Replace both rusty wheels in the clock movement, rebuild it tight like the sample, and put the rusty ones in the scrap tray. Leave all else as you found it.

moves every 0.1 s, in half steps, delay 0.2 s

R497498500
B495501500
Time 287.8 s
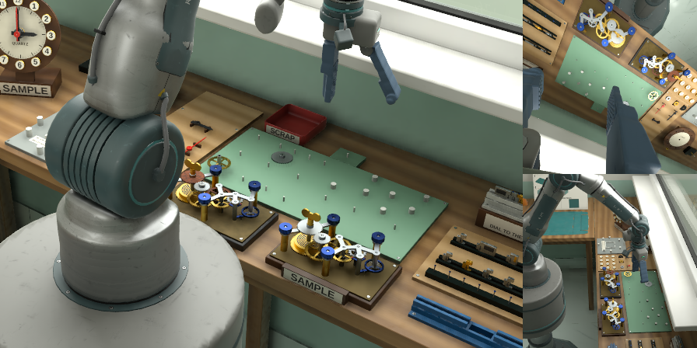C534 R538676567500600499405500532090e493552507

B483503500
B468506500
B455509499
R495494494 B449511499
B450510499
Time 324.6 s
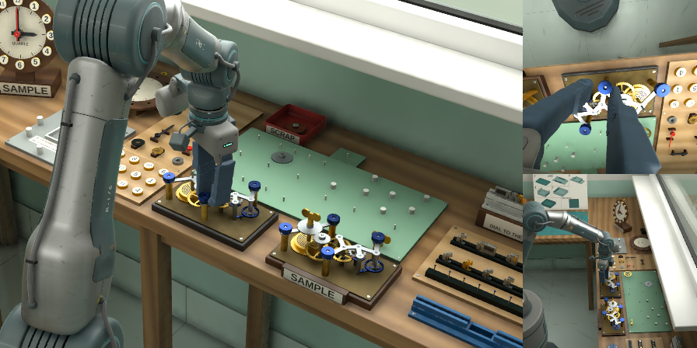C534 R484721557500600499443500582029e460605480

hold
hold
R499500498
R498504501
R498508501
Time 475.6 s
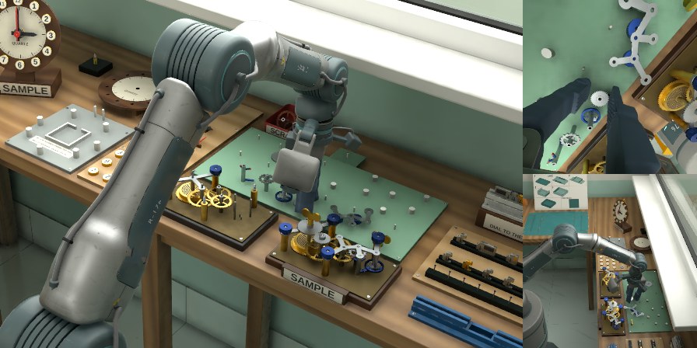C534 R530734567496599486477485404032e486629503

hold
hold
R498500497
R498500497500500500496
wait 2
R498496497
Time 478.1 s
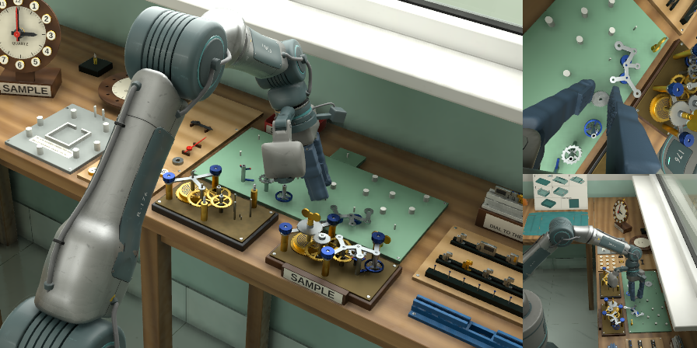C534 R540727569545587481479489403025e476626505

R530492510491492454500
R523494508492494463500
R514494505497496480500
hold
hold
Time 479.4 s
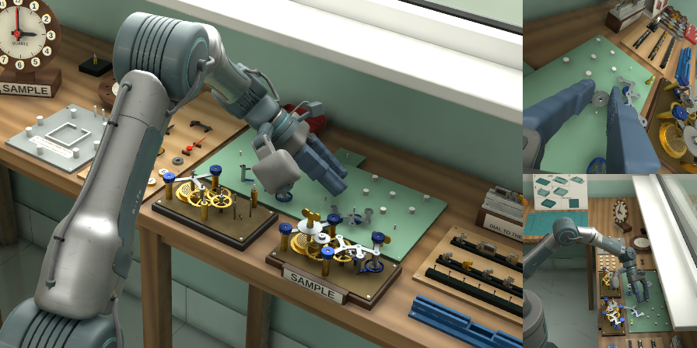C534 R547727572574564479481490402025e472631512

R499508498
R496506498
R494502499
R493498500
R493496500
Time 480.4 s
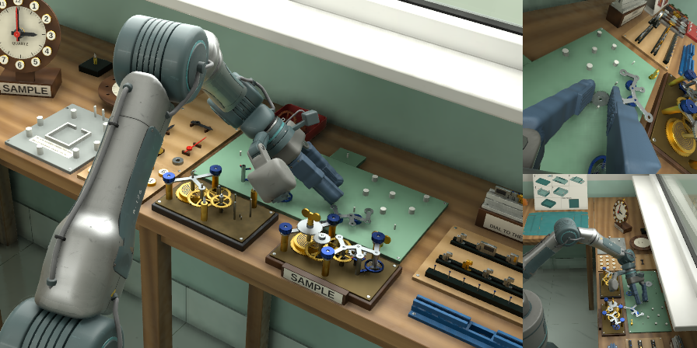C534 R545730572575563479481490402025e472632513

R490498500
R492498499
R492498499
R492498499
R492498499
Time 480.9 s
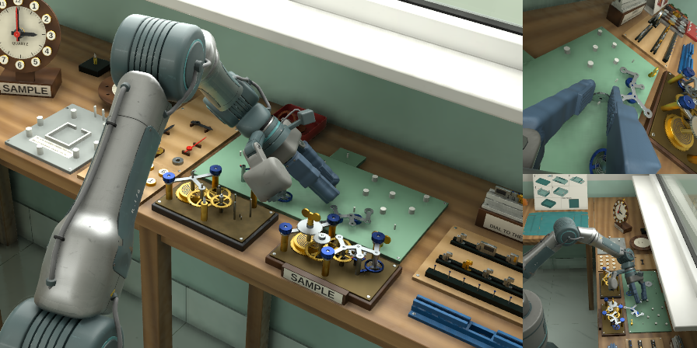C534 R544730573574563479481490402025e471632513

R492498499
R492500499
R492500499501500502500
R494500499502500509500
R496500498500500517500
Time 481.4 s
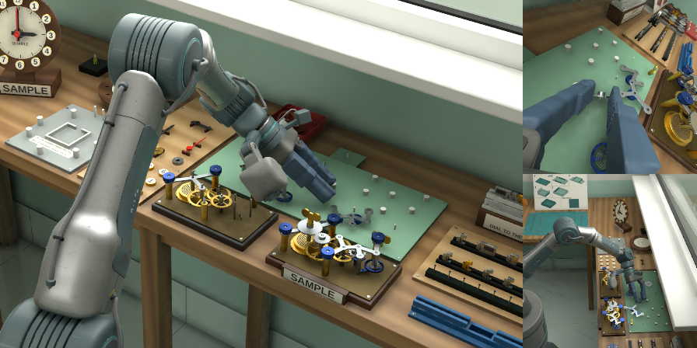C534 R542730573575563479481490402025e470632513

R500500497501500524500
R500500497503500530500
R499500498504500532500
R499500498504500532500
R500500500504500532500
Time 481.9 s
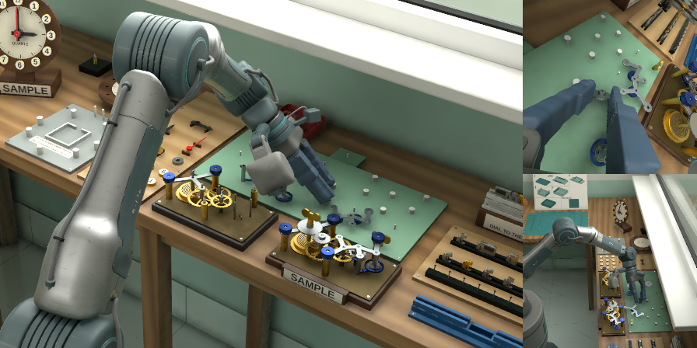C534 R541731573560577480483487402025e474629510

R499500498504502532500
R499500498502500533500
R499500498504500532500
R499500498503500528500
R497498500502500523500
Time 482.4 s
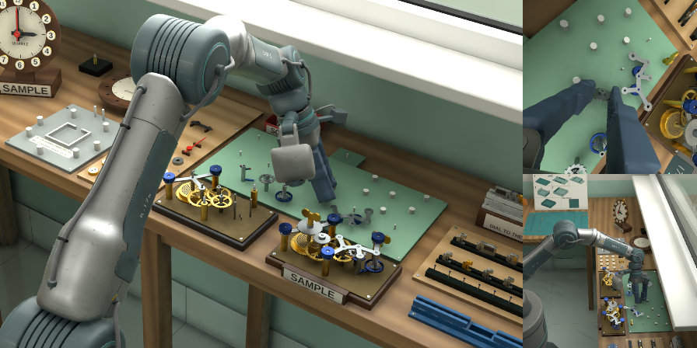C534 R541732573534592482487485402025e481630507

R496494498501500514500
R496488498
R496482498
R499480498
hold
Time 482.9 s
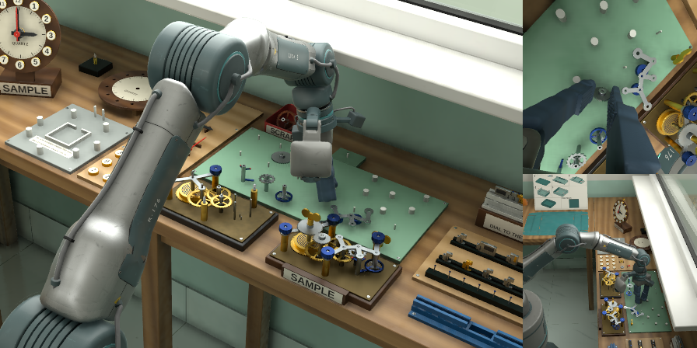C534 R541731573520596483489485402024e484631506

R499494498
hold
hold
hold
R493504498
R490510497
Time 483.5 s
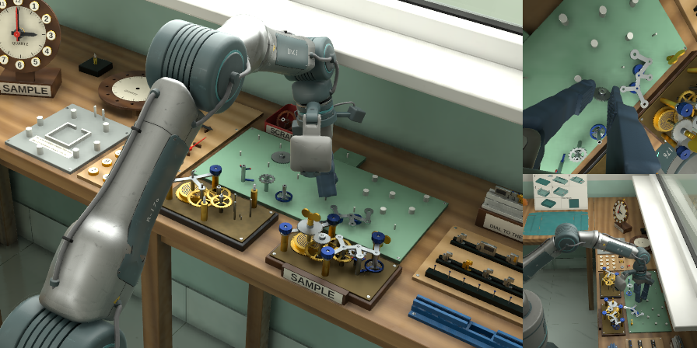C534 R541729573521596483489485402024e484631506

R492512499
R494510499
R494508499
R494506499
R494506499
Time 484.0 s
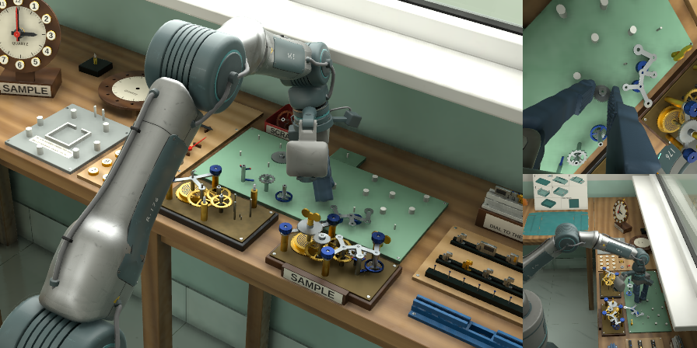C534 R539732573521596483489485402025e484631507

R494506499
R494504499
R494502499
R494502499
R496500498
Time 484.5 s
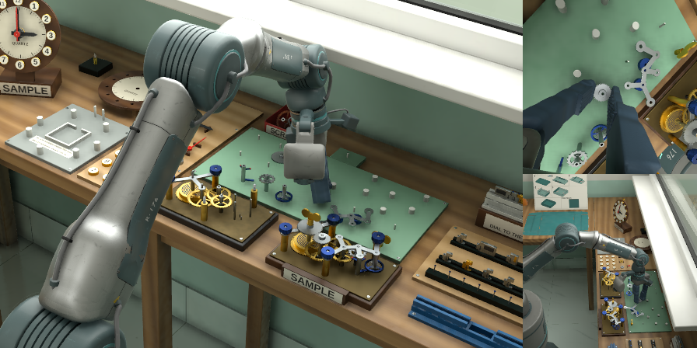C534 R539733573521596483489485402024e483631507

R498492497
R498486497
R499482498
R499484498
R497488500
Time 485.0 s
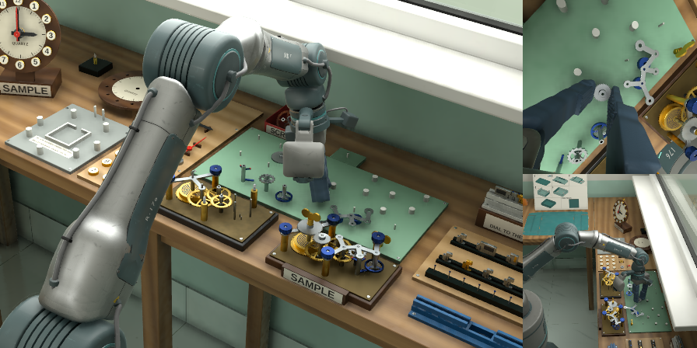C534 R538732573521596483489485402024e483631507

R497494500
hold
R499498498
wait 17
R493490498505516496500
R489482498511536494500
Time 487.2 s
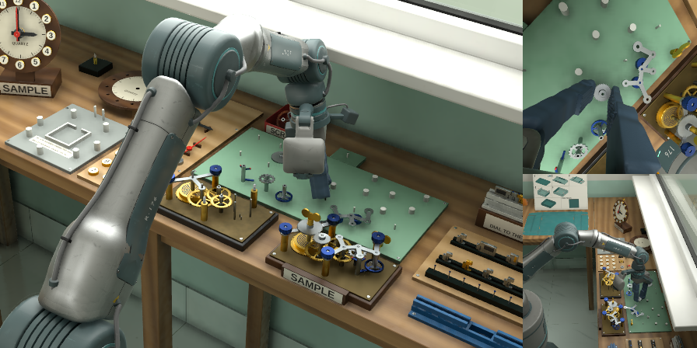C534 R538730573521596483489485402024e483630506

R482478496515550494500
R476478495518560494500
R471476494518568494500
R468476494518572494500
R468478494520574493500
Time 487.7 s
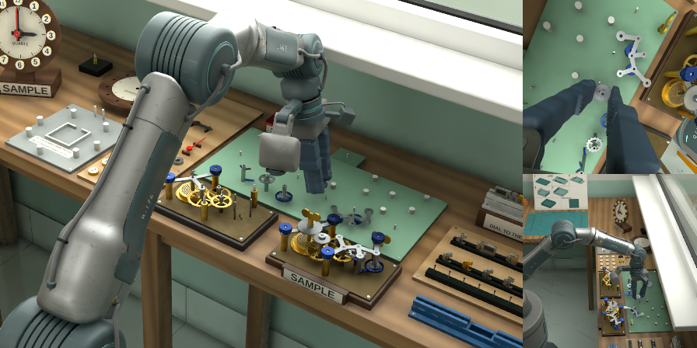C534 R535726573520597486455496411024e480626503

R467480492521574494500
R465478494520574497500
R465478494520576497500
R465480496518576497500
R464480499518574497500
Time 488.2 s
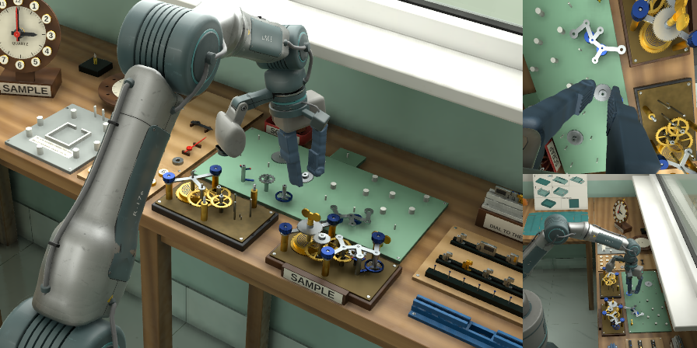C534 R526721571518598491409513460024e476620498

R466482501519574498500
R468480504519576498500
R468484511517576500500
R470486520518574501500
R475492526517574502500
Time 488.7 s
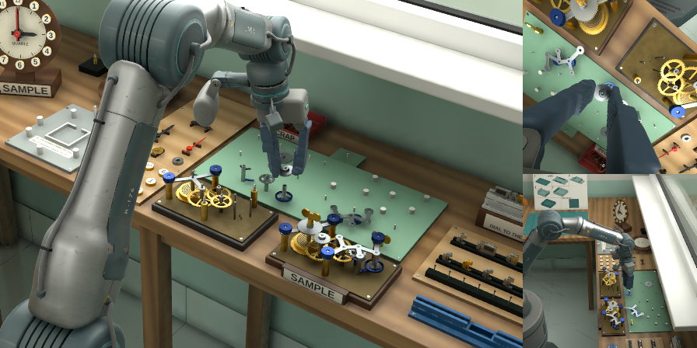C534 R518717571516599496406516531024e471615494

R478494527517576502500
R474498519517576502500
R469496506517576502500
R469496488515576504500
R470498477516576505500
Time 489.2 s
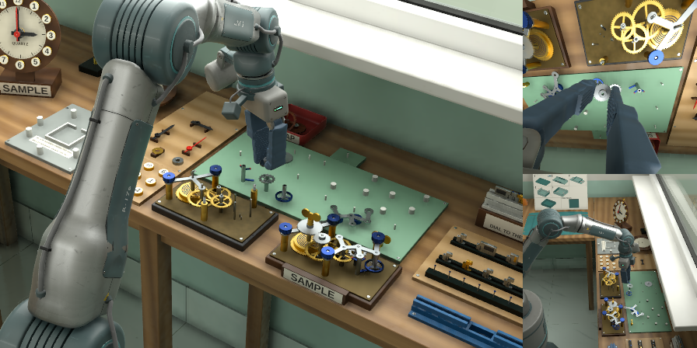C534 R511715578513599500450506586024e469615495

R472498473516576505500
R474498472515576506500
R472498473513576508500
R471500474512574509500
R469502476512574509500
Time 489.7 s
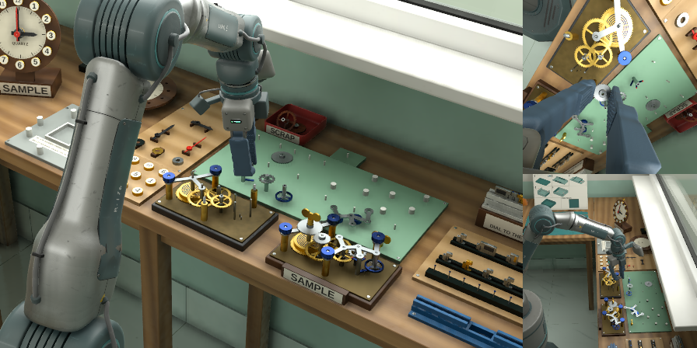C534 R503715573511599506519492598024e465610488

R469504478512576509500
R468506481513576510500
R466506485513576510500
R467508490511572512500
R470510493511566512500
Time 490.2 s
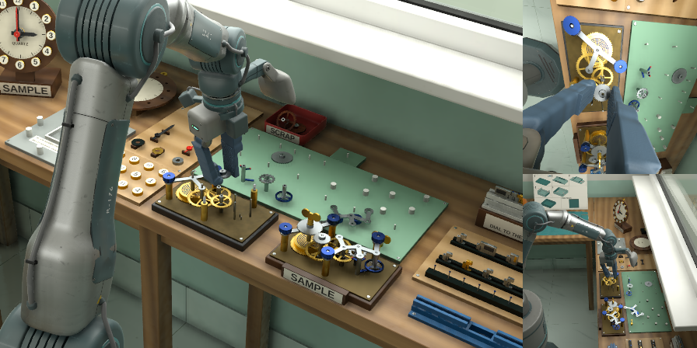C534 R494717567509599511583486554024e460605480

R475510494508556511500
R481506494506544508500
R489502496504524505500
R496498498
hold
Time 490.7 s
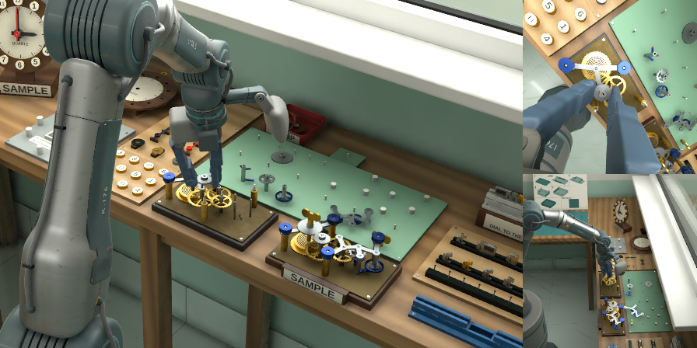C534 R487719565507599515600492504024e459604478

R499498498500500500500
R499498498
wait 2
R499502498
R499506498
R499508498
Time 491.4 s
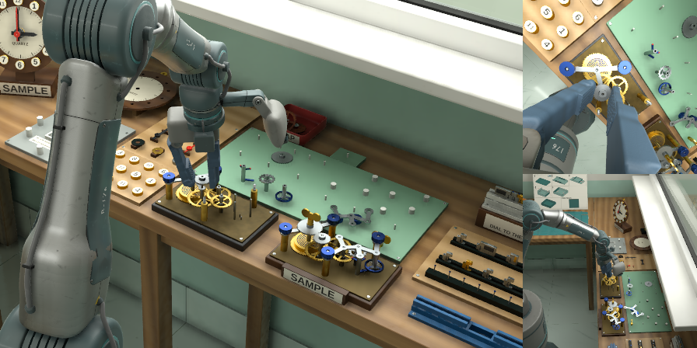C534 R487720565507599515600492503024e459605478

R500506497
R500506497
R500504497
R499502498
hold
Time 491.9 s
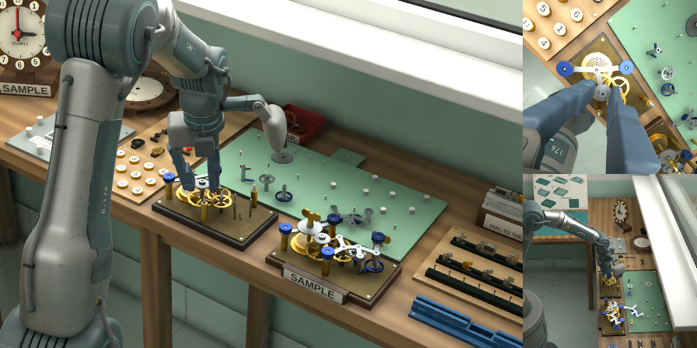C534 R487722565507599515600492503024e459605479

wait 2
R499500498
R499502498
R499504498
R499502498
R499500498
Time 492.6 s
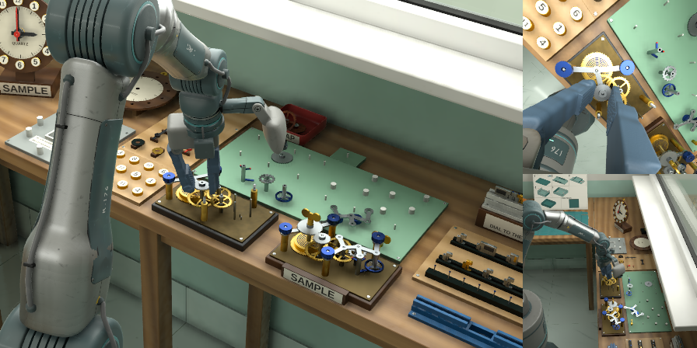C534 R487723565507599515600492503024e459605480

hold
hold
R499500498500502500510
R499500498500502500506
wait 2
R499498498
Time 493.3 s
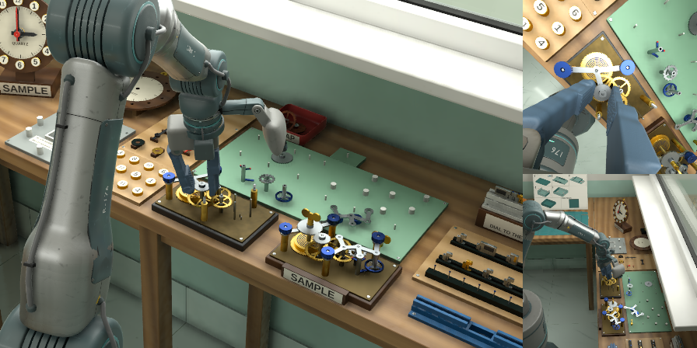C534 R487723565507599515600492502030e459605480

hold
hold
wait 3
R502496499
R502492499
R500486500
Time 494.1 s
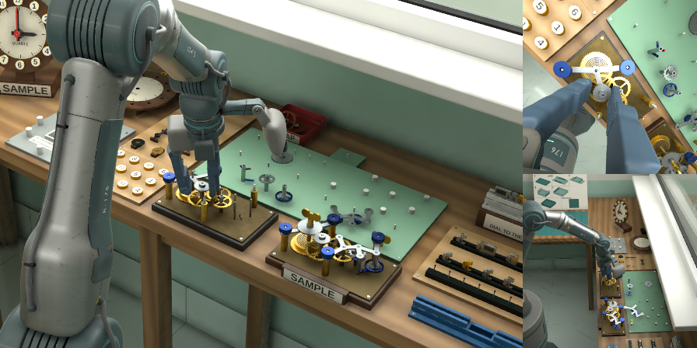C534 R487723565507599515600492502030e459605480

R499480498
R502478499500498500491
R509472508497494500500
R517468522496492501500
R531476542491488502500
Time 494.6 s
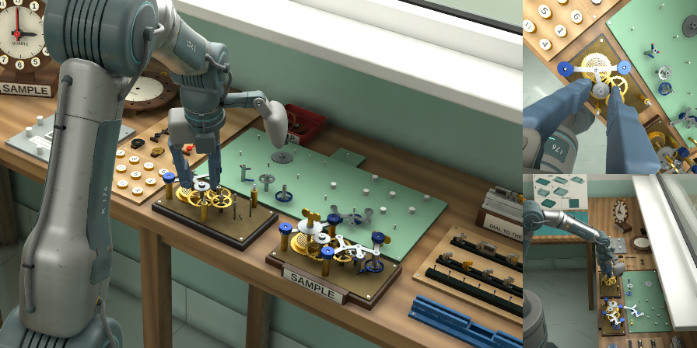C534 R488719566507599514600492504030e459605479

R545488556490486503500
R554500569488482504500
R556510571488482504500
R547526560490484503500
R534538542492486503500
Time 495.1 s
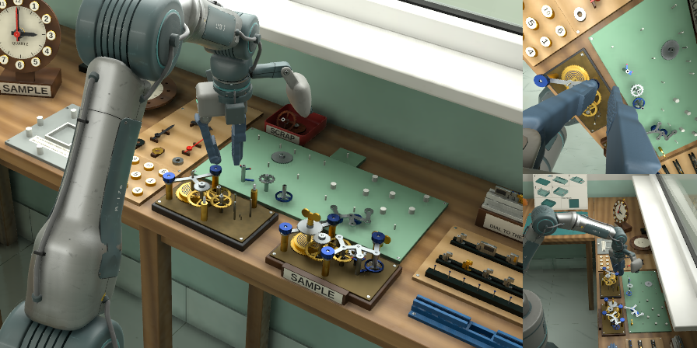C534 R498716580503600506598496518021e465612491

R522538526497488502500
R513532518498492501500
R506516508
R500506500500498500500
hold
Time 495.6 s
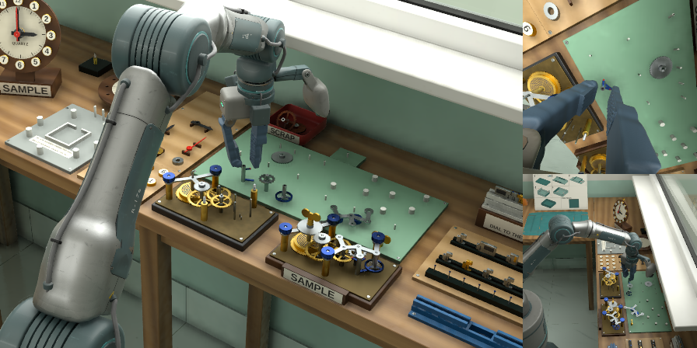C534 R506726590500600500596500528021e473625506

hold
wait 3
R499502498499502498500
R500506497
R499512498500502500500
R499514498
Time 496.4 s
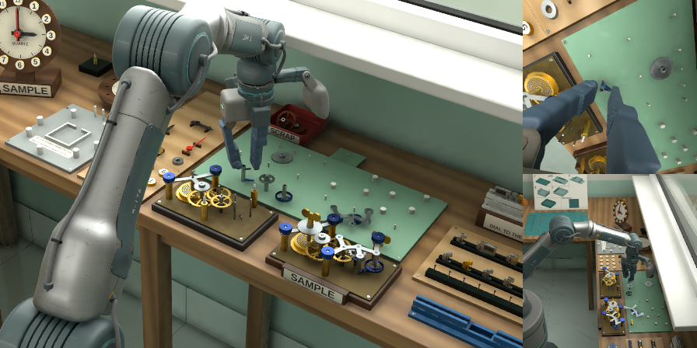C534 R506727590500600500596500528021e473626507

R499514498
R499510498
R499508498
R498504497
R498502497
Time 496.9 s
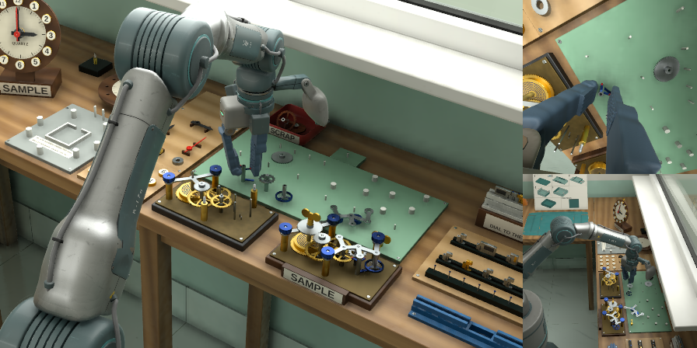C534 R506730590500600500596500527021e474627508

hold
hold
R499498498500500500490
hold
hold
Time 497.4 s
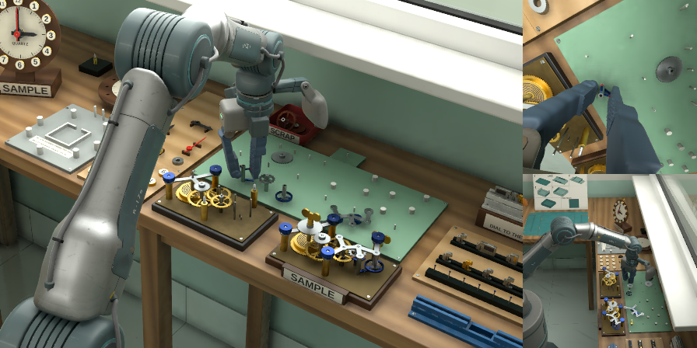C534 R506731589500600500596500527021e474627508

R499496498
hold
R499496498500500500494
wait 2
R499490498
R499482498
R499476498
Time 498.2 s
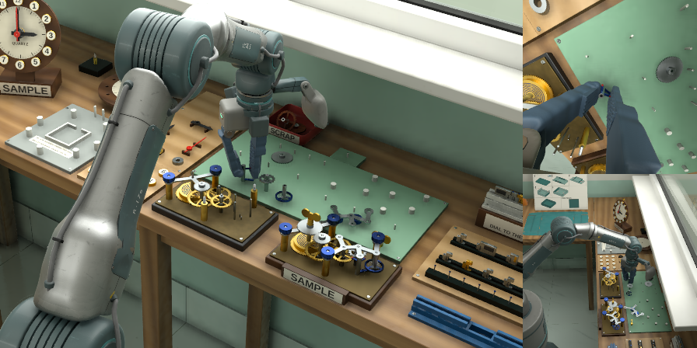C534 R506731589500600499596500527017e474628508

R499474496500498500500
R498470487500492500500
R496464471500484500500
R493460450500476500500
R492462433500472500500
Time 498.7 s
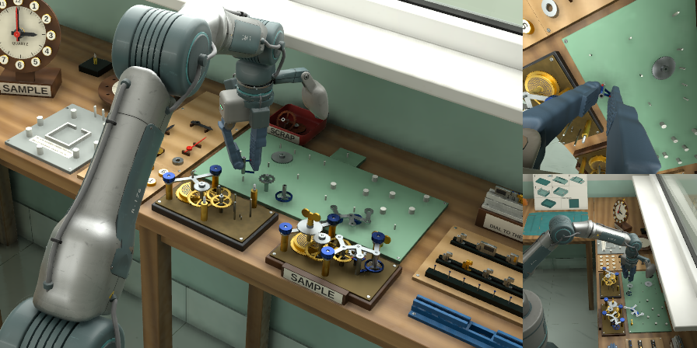C534 R505725588500600500595500531017e472623504

R490468420500468500500
R488478414500466500500
R489488418498468501500
R492494429498472501500
R494498445497478500500
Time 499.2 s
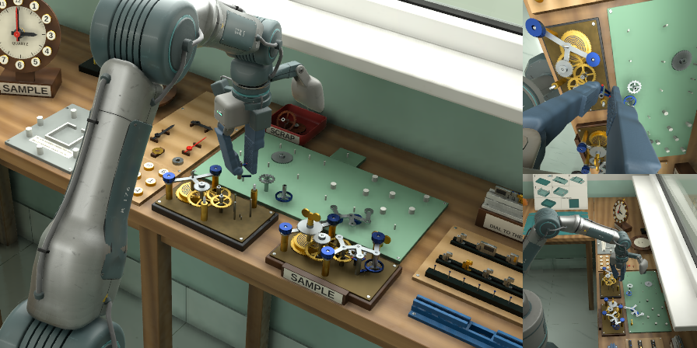C534 R503717571500600501584500554017e469612490

R494498459499484498500
R496498478
R498498491500498500500
hold
hold
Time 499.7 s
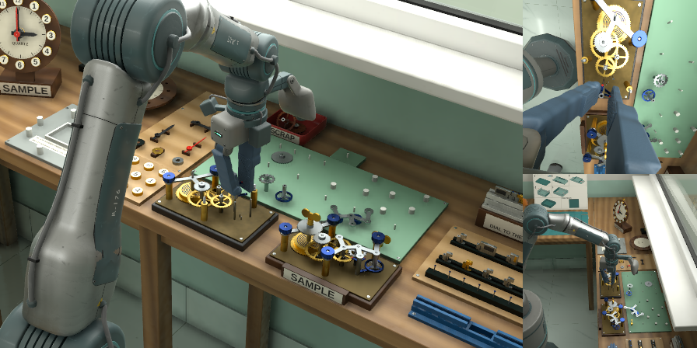C534 R502717558500600500573500569017e466607481

hold
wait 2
R499502498
R499506498500498500500
R499508498
R499506498
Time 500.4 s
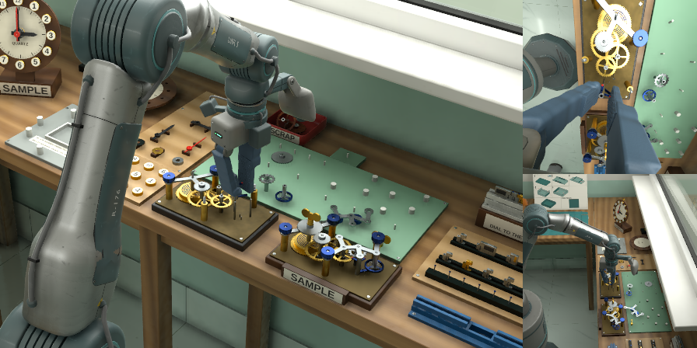C534 R502717558500600500573500569017e466607481

R499506498
R499506498
hold
hold
hold
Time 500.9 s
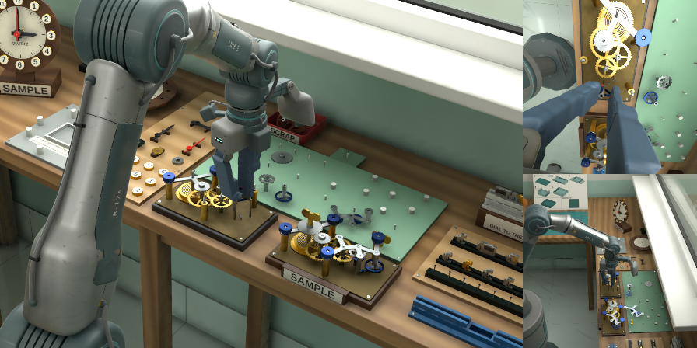C534 R502720558500600500572500569017e467608482

R499504498
R499512498
R499520498
R498522497
R499524498
R499522498
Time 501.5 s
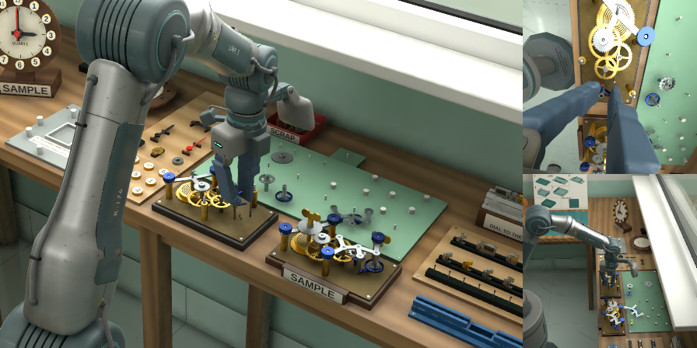C534 R502723558500600500572500569017e467609484

R499516498
R499510498
hold
hold
hold
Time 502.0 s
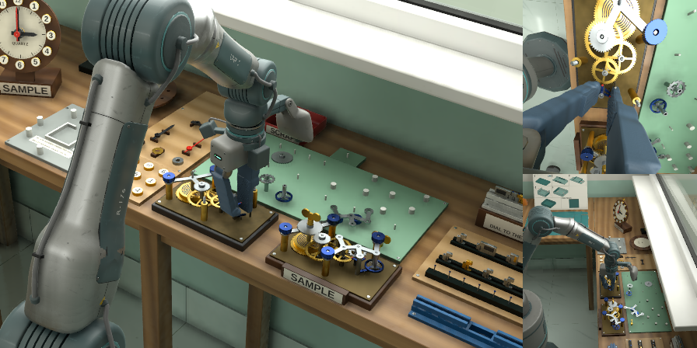C534 R502728558500600500572500569017e468610486

R499498498500500500510
R499498498500500500505
hold
hold
hold
hold
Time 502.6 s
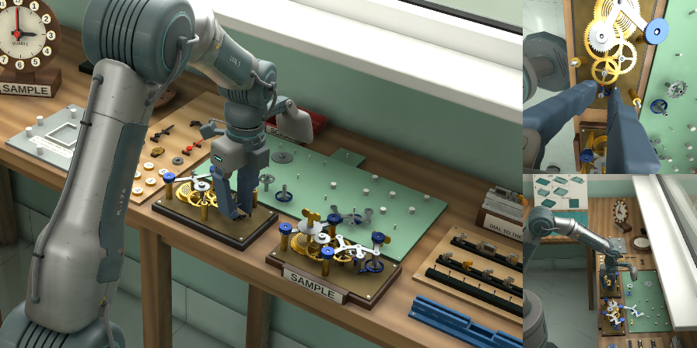C534 R502728558500600500572500569022e468610486

R499494498
R500490500
R500486500
R500484500
R499480498
R499476498
R499474498
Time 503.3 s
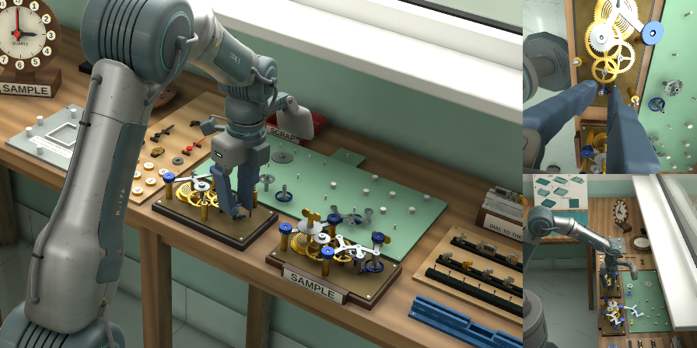C534 R502726558500600500572500569022e468609485

R501472502501500502500
R505470514506502511500
R510470530510506520500
R521472552514508529500
R526478568519508536500
